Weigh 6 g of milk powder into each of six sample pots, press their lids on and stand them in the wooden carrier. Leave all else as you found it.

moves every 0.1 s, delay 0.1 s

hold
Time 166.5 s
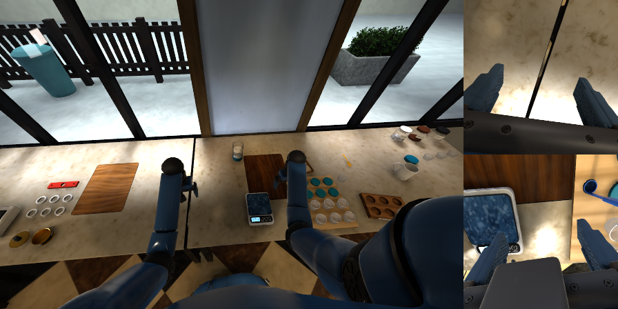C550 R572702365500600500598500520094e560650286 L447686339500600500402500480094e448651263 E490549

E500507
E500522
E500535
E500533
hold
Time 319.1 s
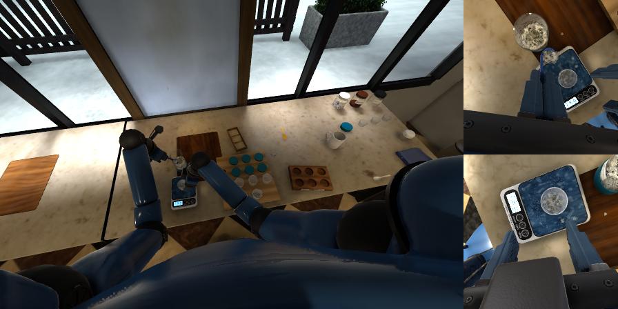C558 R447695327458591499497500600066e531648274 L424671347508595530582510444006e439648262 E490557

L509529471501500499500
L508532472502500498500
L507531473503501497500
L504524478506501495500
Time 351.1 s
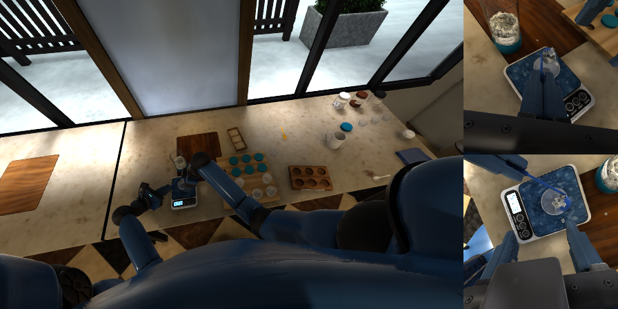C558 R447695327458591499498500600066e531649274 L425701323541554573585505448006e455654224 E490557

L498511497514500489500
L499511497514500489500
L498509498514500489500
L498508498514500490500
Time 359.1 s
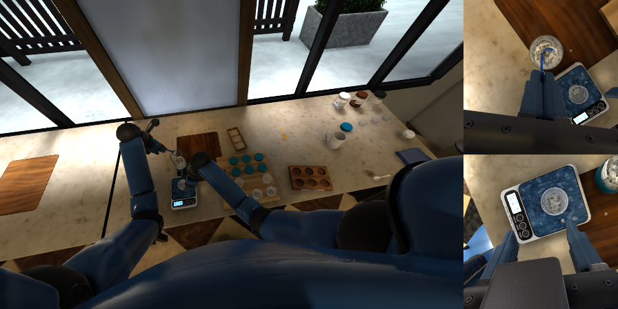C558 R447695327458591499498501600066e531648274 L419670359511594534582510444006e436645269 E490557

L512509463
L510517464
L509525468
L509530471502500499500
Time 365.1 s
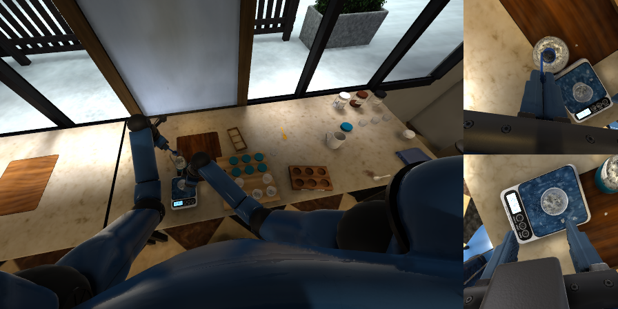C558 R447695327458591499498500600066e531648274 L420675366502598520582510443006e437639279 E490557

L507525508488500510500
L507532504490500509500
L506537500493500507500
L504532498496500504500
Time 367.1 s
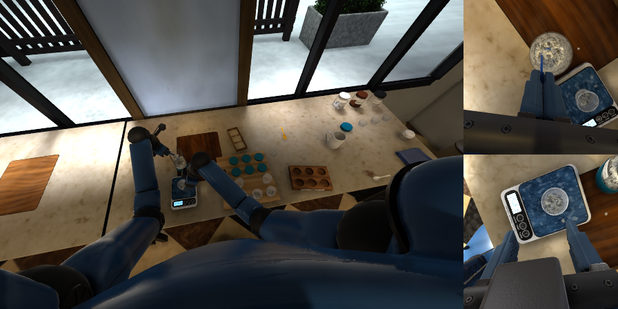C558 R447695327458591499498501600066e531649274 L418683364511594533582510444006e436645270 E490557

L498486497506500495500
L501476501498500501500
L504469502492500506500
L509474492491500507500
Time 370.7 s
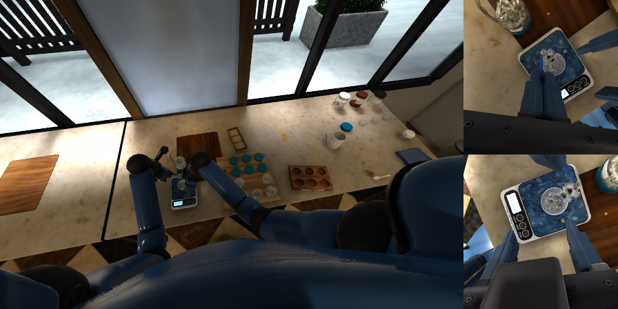C558 R447695327458591499498500600066e531648274 L428684334509595531582510444006e444653245 E490557

L487470539501500499500
L486483544
L487496546
L490501537
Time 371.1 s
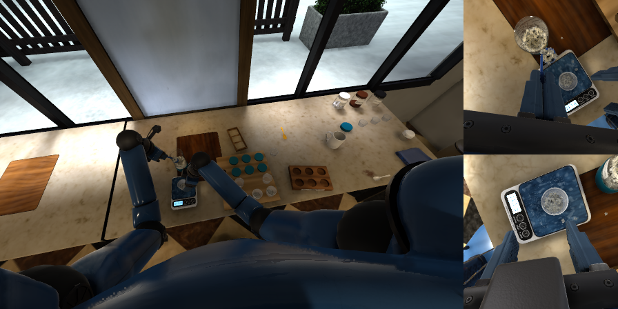C558 R447695327458591499498500600066e531649274 L423670350511594532583509444006e438647265 E490557

L493501523
L497501510
hold
hold
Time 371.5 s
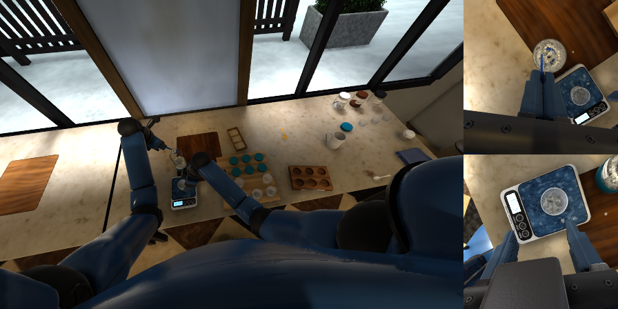C558 R447695327458591499498501600066e531648274 L418670364511594532583509444006e435642273 E490557

hold
L500500500
hold
R499500501
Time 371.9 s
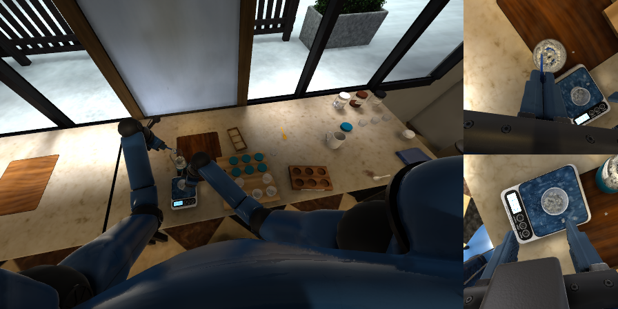C558 R447695327458591499498500600066e531649274 L418670364511594533583510444006e435642274 E490557

R496504502500501499500
R492511505500504498500
R485521510500508496500
R479528513500510495500
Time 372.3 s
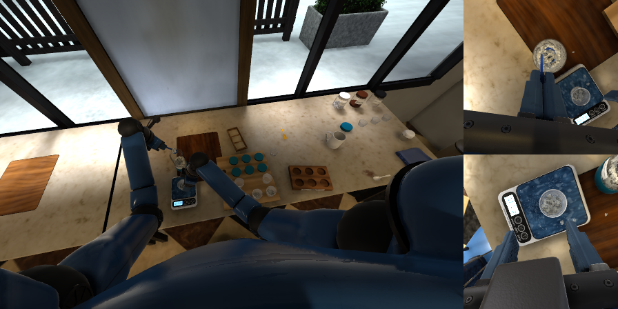C558 R446696328458591499499501600066e529648275 L418670364511594533583510444006e435642273 E490557

R479529513500509495500
R483528510500507496500
R488525506
R490523503
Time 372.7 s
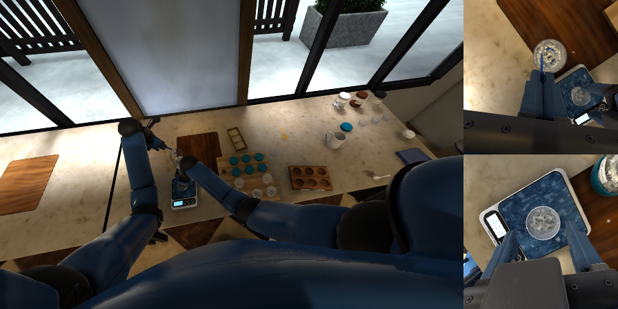C558 R437710334466594504514500599066e518641281 L418670364511594533583510444006e435642273 E490557

R493519501500501500500
R495514500
R498508500
hold
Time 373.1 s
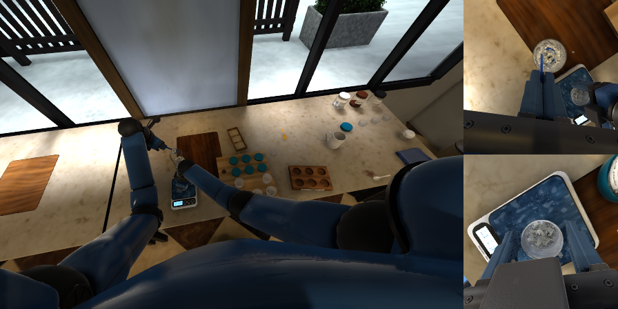C558 R433719334467594505515500599066e512637285 L418670364511594533583510444006e435642273 E490557

hold
R500499500500500500496
hold
hold
hold
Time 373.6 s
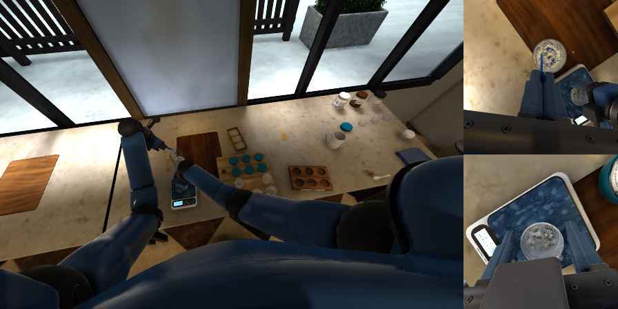C558 R433719335466594505515500599066e512637285 L418670364511594533583510444006e435642273 E490557

hold
R501500500500500500496
hold
R500500499500500500496
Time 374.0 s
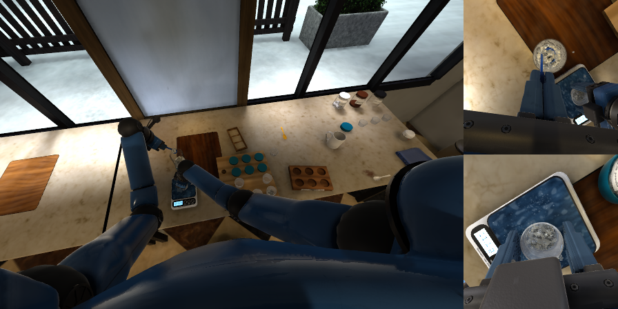C558 R433719335466594505515500599058e512637285 L418670364511594533583510444006e435642273 E490557

hold
R500499500500500500496
hold
R500500500500500500496
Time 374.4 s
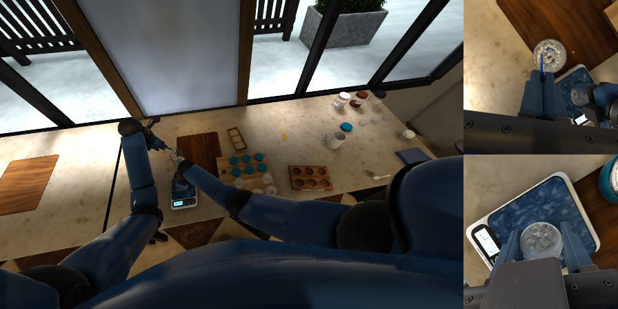C558 R433719335466594505515500599052e512637285 L418670364511594533583510444006e435642273 E490557

hold
hold
hold
hold
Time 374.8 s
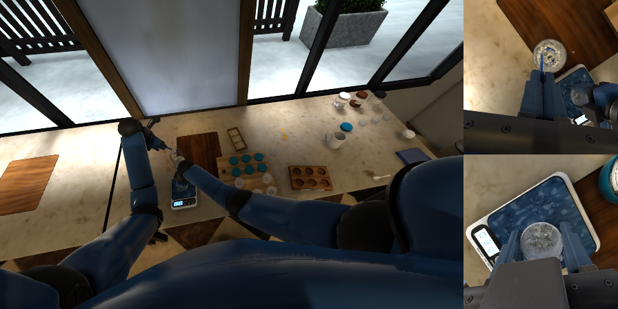C558 R433719335466594505515500599051e512637285 L418670364511594533583510444006e435642273 E490557

R500491500
R503482500
R518479501500502500500
R534480503500504500500
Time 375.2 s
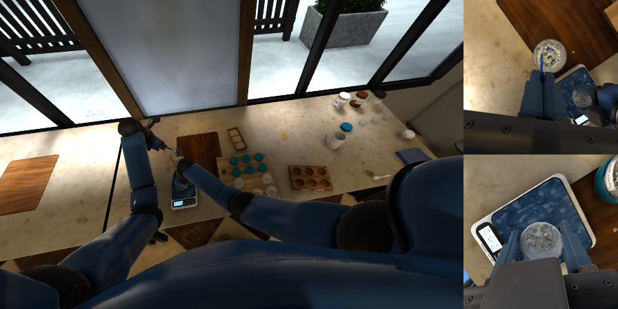C558 R434714335466594505515500599051e514638284 L418670364511594533583510444006e435642273 E490557

R546488504500506500500
R553496505500507500500
R556499505500507500500
R555499505500507500500
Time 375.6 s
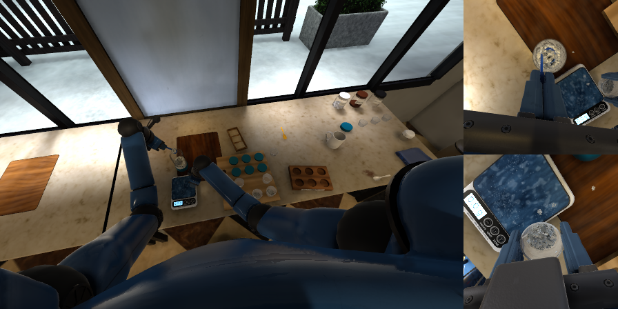C558 R455710337467594508525500597051e529647277 L418670364511594533583510444006e435642273 E490557

R555500505500507500500
R555500505500507500500
R555500505500507499500
R555500504500507499500
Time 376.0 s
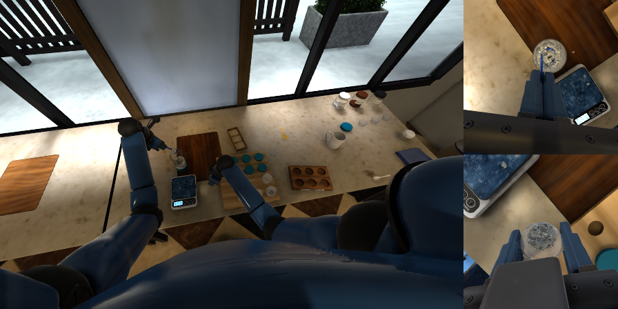C558 R476709340467594511533501594051e543652268 L418670364511594533583510444006e435642273 E490557

R555499505500507500500
R555499505500508500500
R554500505500508499500
R554500505500507499500
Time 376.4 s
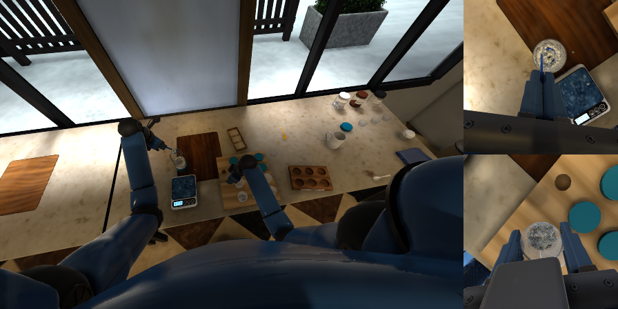C558 R500709342468594514544501590051e551654260 L418670364511594533583510444006e435642273 E490557

R555499505500507499500
R552501505500507499500
R539512504500505499500
R524523502500503499500
